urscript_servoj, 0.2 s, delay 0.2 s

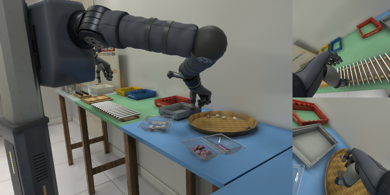R joints 58 70 -83 113 37 -51 63, 507 -320 59, 0 0 -100, 100 -2 0, 19, tips 17 23 106, 17 71 107, 7 43 74, -10 40 65, -22 39 59. L joints 80 69 -88 142 45 -78 78, 420 220 185, 0 0 -100, -100 0 0, 60, tips 15 -10 124, 21 -84 125, 4 -84 125, -12 -85 122, -27 -87 109. Torso joints 698. Camera -387 -807 352, 73 65 -22, 66 -75 -5
servoj([1.0060, 1.2238, -1.4412, 1.9743, 0.6410, -0.8942, 1.0987]) # right
rq_move(205) # right
set_thumb([0.017, 0.023, 0.106]) # right
set_index([0.017, 0.071, 0.107]) # right
set_middle([0.007, 0.043, 0.074]) # right
set_ring([-0.010, 0.040, 0.065]) # right
set_little([-0.022, 0.039, 0.059]) # right
servoj([1.3908, 1.1997, -1.5428, 2.4725, 0.7925, -1.3661, 1.3556]) # left
rq_move(97) # left
set_thumb([0.015, -0.010, 0.124]) # left
set_index([0.021, -0.084, 0.125]) # left
set_middle([0.004, -0.084, 0.125]) # left
set_ring([-0.012, -0.085, 0.122]) # left
set_little([-0.027, -0.087, 0.109]) # left
set_torso([0.698])

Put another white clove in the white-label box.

servoj([1.0641, 1.0187, -1.4286, 1.6168, 0.6779, -0.9544, 1.1792]) # right
rq_move(204) # right
set_index([0.016, 0.071, 0.107]) # right
set_little([-0.022, 0.039, 0.060]) # right
servoj([1.3933, 1.2000, -1.5408, 2.4729, 0.7974, -1.3675, 1.3542]) # left
set_thumb([0.015, -0.009, 0.124]) # left
set_index([0.021, -0.085, 0.125]) # left
set_torso([0.697])
